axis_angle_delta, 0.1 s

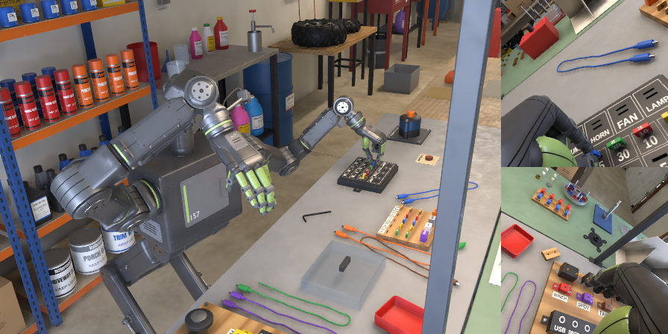R 419 -142 1185, 0 0 -100, 100 0 0, 96, tips 15 -12 123, 21 106 124, 4 106 125, -13 107 122, -28 104 102. L 237 651 911, 7 2 -100, -95 -30 -8, 0, tips 16 -40 124, 16 -55 126, 7 -45 63, -10 -43 56, -22 -42 51. Base. Camera 1055 -758 1676, -64 63 -44, 72 69 -5

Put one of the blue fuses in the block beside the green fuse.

right position: 0.0 0.0 0.0; rotation: 0.71 0.70 0.00 0.1
left position: -0.2 0.0 -0.6; rotation: -0.34 0.94 0.00 2.1; thumb: 0.5 -3.3 -1.7; index: 0.7 3.4 -1.9; middle: 0.0 0.0 0.1; ring: 0.0 0.0 0.0; little: 0.1 0.0 0.1
base: 0.0 0.0 0.0
